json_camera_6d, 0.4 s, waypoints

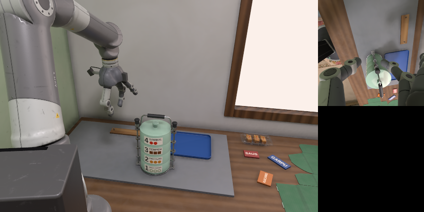R -176 1 1024, 1 87 50, 37 -47 80, 51, tips 0 -38 176, 30 122 159, 0 36 178, -30 122 159. Base. Camera 777, 1 -89 -45
{"arm": {"position": [-0.176, 0.001, 1.024], "rotation": [-0.929, -0.175, 0.327, 0.371, -0.468, 0.802], "gripper": 0.051, "thumb": [0.000, -0.038, 0.176], "index": [0.030, 0.122, 0.159], "middle": [0.000, 0.036, 0.178], "ring": [-0.030, 0.122, 0.159]}, "base": [0.000, 0.000, 0.000]}

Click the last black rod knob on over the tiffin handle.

{"arm": {"position": [-0.242, -0.016, 1.012], "rotation": [-0.929, -0.175, 0.326, 0.370, -0.464, 0.805], "gripper": 0.070, "thumb": [0.000, -0.048, 0.176], "index": [0.030, 0.125, 0.157], "middle": [0.000, 0.046, 0.178], "ring": [-0.030, 0.124, 0.158]}, "base": [0.000, 0.000, 0.000]}
